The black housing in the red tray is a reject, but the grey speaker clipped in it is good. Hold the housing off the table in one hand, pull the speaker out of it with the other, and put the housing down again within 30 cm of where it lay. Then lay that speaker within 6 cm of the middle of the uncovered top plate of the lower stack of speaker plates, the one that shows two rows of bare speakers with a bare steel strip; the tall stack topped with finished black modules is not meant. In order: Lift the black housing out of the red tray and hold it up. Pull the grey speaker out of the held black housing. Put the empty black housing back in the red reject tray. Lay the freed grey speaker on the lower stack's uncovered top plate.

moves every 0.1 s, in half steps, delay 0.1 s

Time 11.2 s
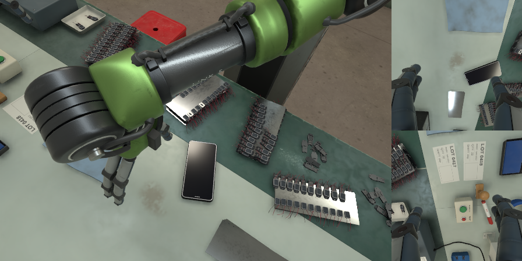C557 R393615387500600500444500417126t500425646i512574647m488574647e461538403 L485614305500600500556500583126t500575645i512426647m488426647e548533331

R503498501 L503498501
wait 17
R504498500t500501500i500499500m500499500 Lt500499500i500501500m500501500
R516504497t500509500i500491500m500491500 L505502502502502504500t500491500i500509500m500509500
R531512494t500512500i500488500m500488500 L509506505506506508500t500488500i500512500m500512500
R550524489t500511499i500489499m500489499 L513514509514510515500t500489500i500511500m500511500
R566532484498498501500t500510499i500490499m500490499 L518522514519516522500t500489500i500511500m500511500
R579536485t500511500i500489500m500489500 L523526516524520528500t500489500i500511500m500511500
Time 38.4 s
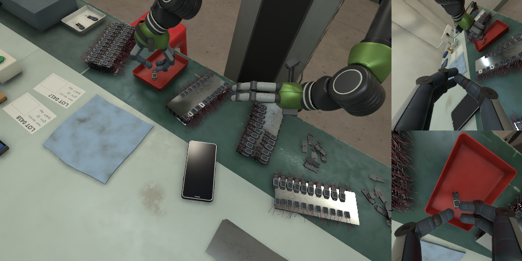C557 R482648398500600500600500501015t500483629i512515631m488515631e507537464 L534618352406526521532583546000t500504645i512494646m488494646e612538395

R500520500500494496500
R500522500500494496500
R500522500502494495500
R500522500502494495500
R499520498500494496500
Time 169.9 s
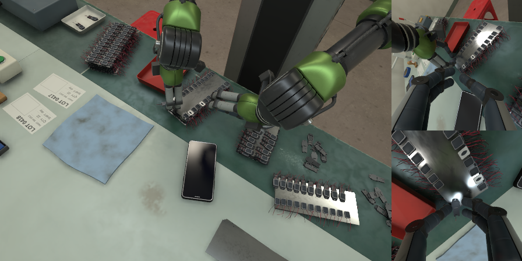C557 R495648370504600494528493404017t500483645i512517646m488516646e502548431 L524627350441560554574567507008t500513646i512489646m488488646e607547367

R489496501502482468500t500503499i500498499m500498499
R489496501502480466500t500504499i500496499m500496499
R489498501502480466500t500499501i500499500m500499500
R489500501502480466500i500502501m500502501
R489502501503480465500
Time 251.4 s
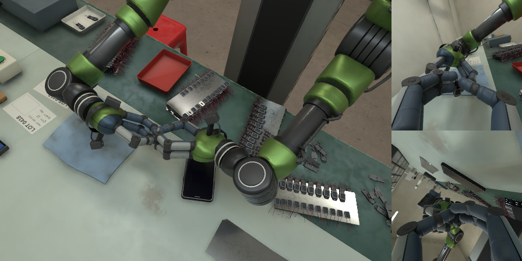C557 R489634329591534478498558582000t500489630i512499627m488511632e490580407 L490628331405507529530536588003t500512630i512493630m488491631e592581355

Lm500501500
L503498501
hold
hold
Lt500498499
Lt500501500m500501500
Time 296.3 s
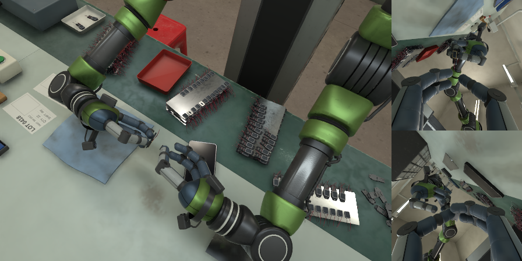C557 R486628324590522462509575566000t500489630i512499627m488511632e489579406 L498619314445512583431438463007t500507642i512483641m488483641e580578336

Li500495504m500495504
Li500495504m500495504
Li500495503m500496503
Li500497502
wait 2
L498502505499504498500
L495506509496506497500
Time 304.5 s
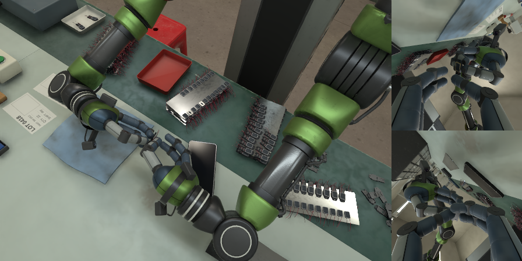C557 R486628324590522462509575566000t500489630i512499627m488511632e489579406 L491624322461525589421442481007t500499640i512475646m488475647e574576333

L497492499
L495490498
L496492500
hold
L499498503
hold
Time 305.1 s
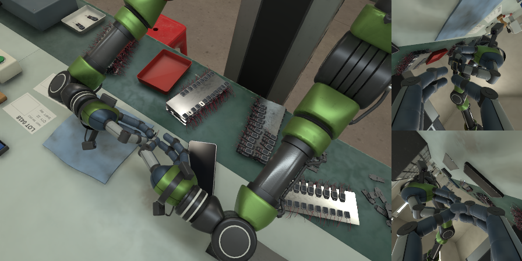C557 R486628324590522462509575566000t500489630i512499627m488511632e489579406 L490623322461525589421442481007t500499640i512475646m488475647e574576333

hold
hold
L501498502
L502498504
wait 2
Rt500510494m500484489
Lt500500501
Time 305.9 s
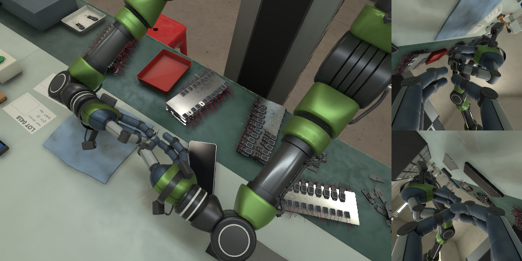C557 R486628324590522462509575566000t500489630i512499627m488511632e489579406 L490623322461525589421442481006t500499640i512475646m488475647e574576333

hold
Lt500501501
hold
Lt500502501
hold
L501500502t500502500
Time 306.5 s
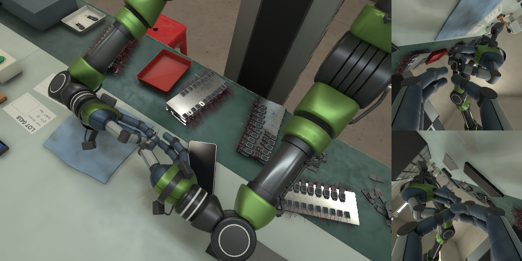C557 R486628324590522462509575566000t500489630i512499627m488511632e489579406 L490623322461525589421442481006t500499641i512475646m488475647e574576333

L502500504
hold
hold
hold
L504498498t500500501
L505498496
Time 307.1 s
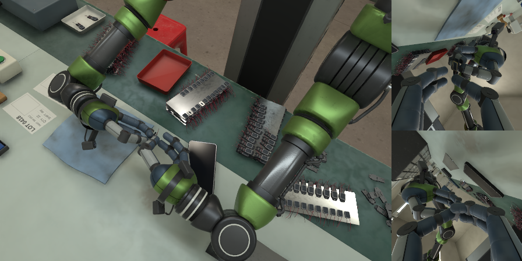C557 R486628324590522462509575566000t500489630i512499627m488511632e489579406 L490623322461525589421442481007t500499640i512475646m488475647e574576334

L510500493t500499501
L512502492t500499500
L511502495
hold
hold
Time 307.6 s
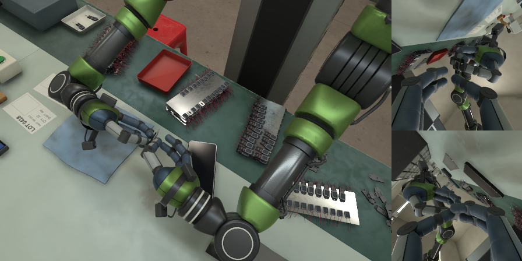C557 R486628324590522462509575566000t500489630i512499627m488511632e489579406 L491623321461525589421442481006t500499641i512475646m488475647e574576333

hold
hold
R503488501e496490497 L503488501e499490498
R503472501e496472497 L503472501e499472498
R503456501e496456497 L503456501e499456498
R502450504e496448497 L501448502e498448496
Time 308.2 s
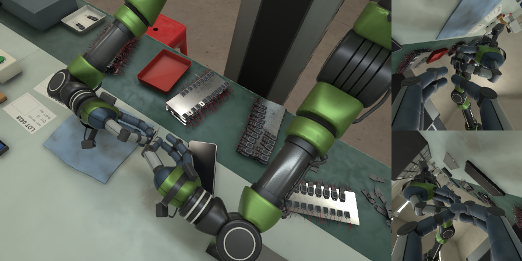C557 R486625324590522462509575566000t500489630i512499627m488511632e489576406 L491620321461525589421442481006t500499641i512475646m488475647e574573333

R502456504e496454497 L502456504e496454497
R501470502 L501472502
hold
hold
hold
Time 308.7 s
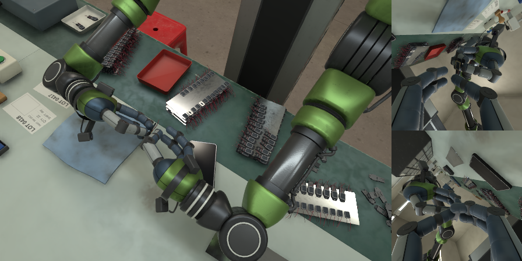C557 R486619324590522462509575566000t500489630i512499627m488511632e489571406 L491615321461525589421442481006t500499641i512475646m488475647e574567333

hold
hold
L504498503504498500500
L504498503508496498500
L504500503517492499500
L504502503523490498500
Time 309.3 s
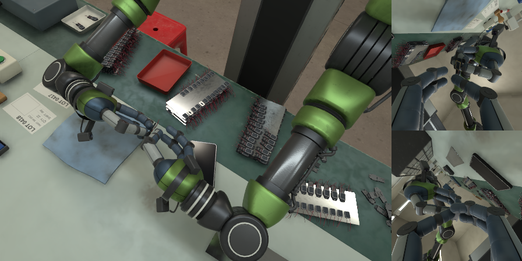C557 R486619324590522462509575566000t500489630i512499627m488511632e489571406 L491615321460522589421443478006t500499641i512475646m488475647e574567333

L504504503528486498500
L504504503531486496500
L504504503532484498500
L504504505534484497500
L504504505534484497500
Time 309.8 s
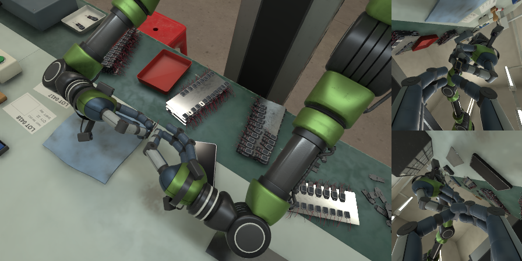C557 R486619324590522462509575566000t500489630i512499627m488511632e489571406 L492615321451504587423451459006t500499641i512475646m488475647e574567333

L504504505534484497500
L504502505530486497500
L504502505523488498500
L503500505517492499500
L498500505
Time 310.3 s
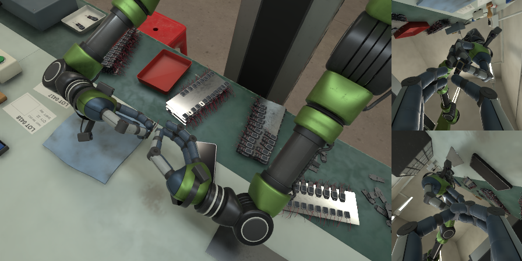C557 R486619324590522462509575566000t500489630i512499627m488511632e489571406 L492615322443488582427461444006t500499641i512475646m488475647e575568334

hold
hold
L499498503
hold
hold
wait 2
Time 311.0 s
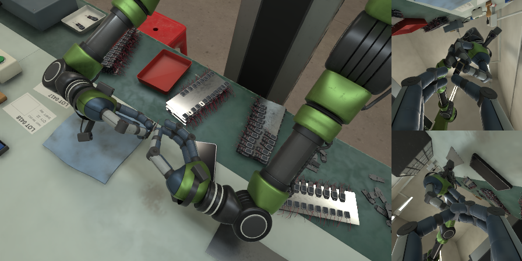C557 R486619324590522462509575566000t500489630i512499627m488511632e489571406 L491615322443487581427462443006t500499641i512475646m488475647e575568334

L500498504
hold
L500496504
hold
hold
L501498502
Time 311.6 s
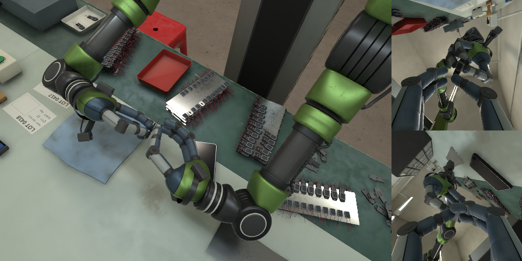C557 R486619324590522462509575566000t500489630i512499627m488511632e489571406 L491615323443487581427462443006t500498641i512475646m488475647e575568335

hold
hold
Lt500501499
hold
L501498502
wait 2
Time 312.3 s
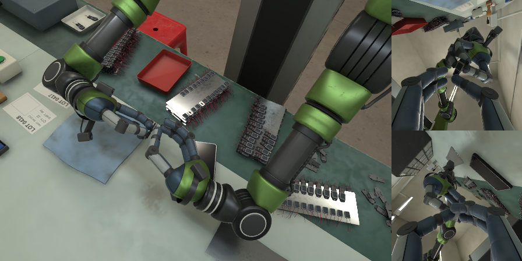C557 R486619324590522462509575566000t500489630i512499627m488511632e489571406 L491615323443487581427462443007t500499640i512475646m488475647e575568335

L502498499t500500501
hold
L502496495
L499494494
L497494495
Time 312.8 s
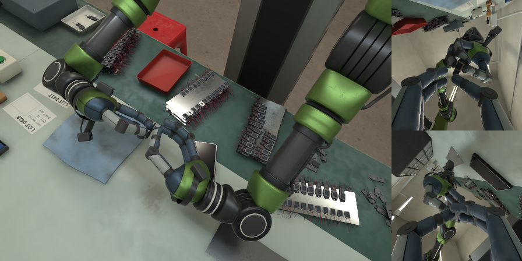C557 R486619324590522462509575566000t500489630i512499627m488511632e489571406 L491615322443487581427462443007t500499641i512475646m488475647e575568334

L496494497
L496496502
hold
hold
hold
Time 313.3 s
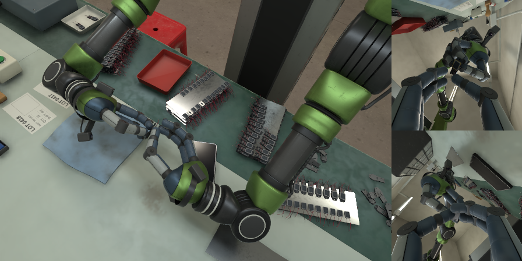C557 R486619324590522462509575566000t500489630i512499627m488511632e489571406 L490614322443487581427462443007t500499641i512475646m488475647e575568334

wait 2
L504500503
L504500505
hold
Lt500499499
L502500504t500497498
Lt500496498
Lt500496497
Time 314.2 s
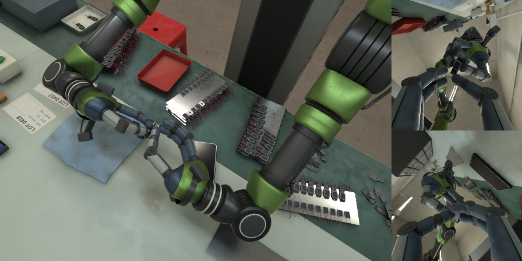C557 R486619324590522462509575566000t500489630i512499627m488511632e489571406 L490614322443487581427462442007t500500641i512475646m488475647e575568334

Lt500495497
hold
R500498500 Lt500495498
Lt500496499
Lt500496500
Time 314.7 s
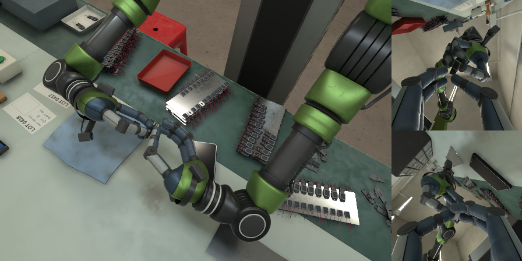C557 R487619324590522463509575566000t500489630i512499627m488511632e489571406 L490614322443487581427462442006t500498640i512475646m488475647e575568334

L503498501t500497500
L502498499t500498500
Lt500499499
L504498500t500500498
L505498502t500501497
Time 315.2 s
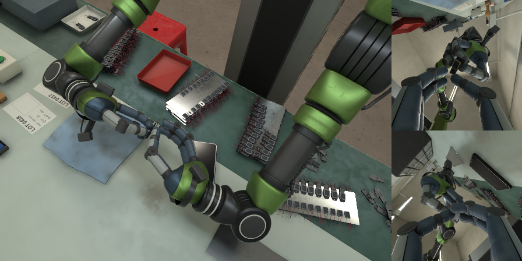C557 R486619324590522462509575566000t500489630i512499627m488511632e489571406 L490614322443487581427462443005t500498640i512475646m488475647e575568334

Lt500502498
L504498503t500501500
Lt500501502
Lt500500502
hold
hold
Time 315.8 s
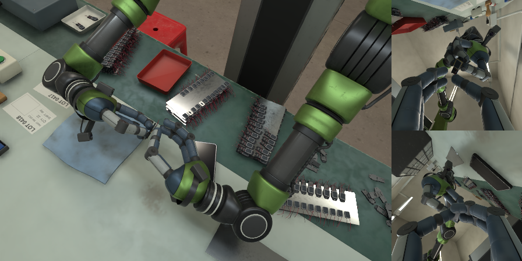C557 R486619324590522462509575566000t500489630i512499627m488511632e489571406 L491614322443487581427462443007t500499641i512475646m488475647e575568335

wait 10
L501500502
L499500503
hold
hold
hold
hold
hold
L501498502
hold
hold
hold
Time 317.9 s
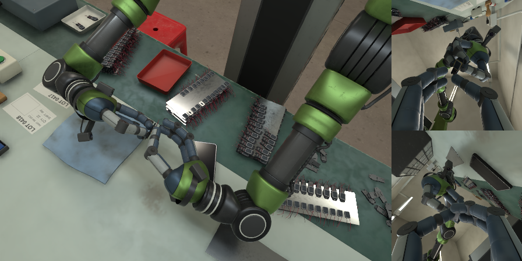C557 R486619324590522462509575566000t500489630i512499627m488511632e489571406 L491614322443487581427462443007t500499641i512475646m488475647e575568335

L501498502
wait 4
L502498504
L502500504t500500499
hold
L502500504
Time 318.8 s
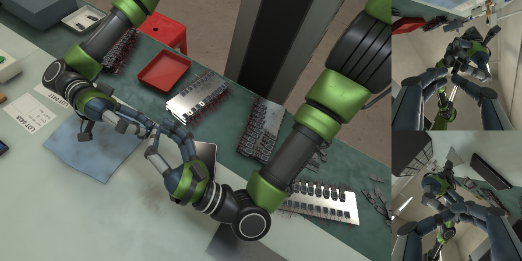C557 R486619324590522462509575566000t500489630i512499627m488511632e489571406 L490614322443487581427462443006t500499640i512475646m488475647e575568335

hold
Lt500500501
hold
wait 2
Lt500501500
L504500503
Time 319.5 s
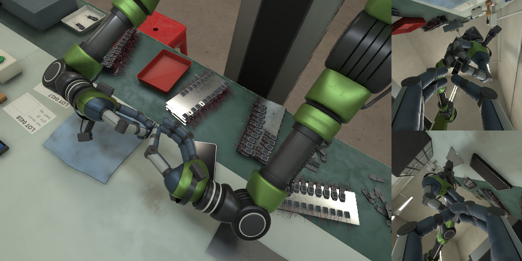C557 R486619324590522462509575566000t500489630i512499627m488511632e489571406 L491615323443487581427462443007t500499640i512475646m488475647e575568335

hold
hold
L502500504
hold
Lt500499500
hold
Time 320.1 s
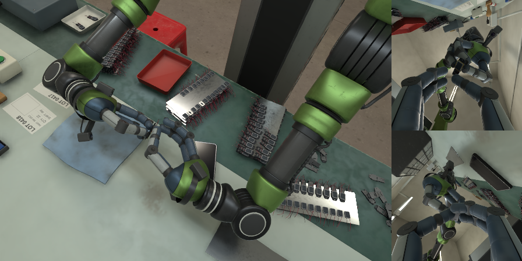C557 R486619324590522462509575566000t500489630i512499627m488511632e489571406 L491615323443487581427462443007t500499640i512475646m488475647e575568335

hold
Lt500499500
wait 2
L502500504t500501500
hold
Lt500502500
Lt500502501
hold
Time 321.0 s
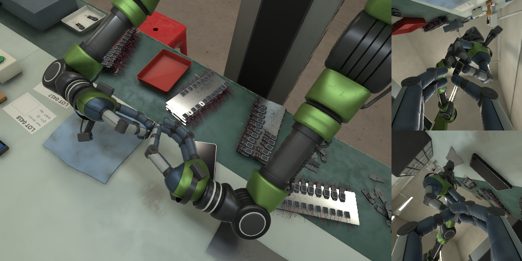C557 R486619324590522462509575566000t500489630i512499627m488511632e489571406 L491615323443487581427462443007t500499640i512475646m488475647e575568335

Lt500501501
Lt500500501
Lt500499500
Lt500498500
Lt500498499
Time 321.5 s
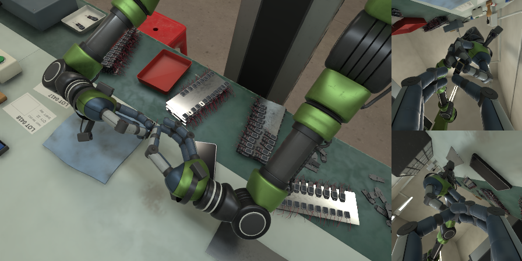C557 R486619324590522462509575566000t500489630i512499627m488511632e489571406 L491615323443487581427462443007t500499641i512475646m488475647e575568335

Lt500498499
hold
Rt500511493m500485490 Lt500499499
L503500501t500500499
Lt500501499
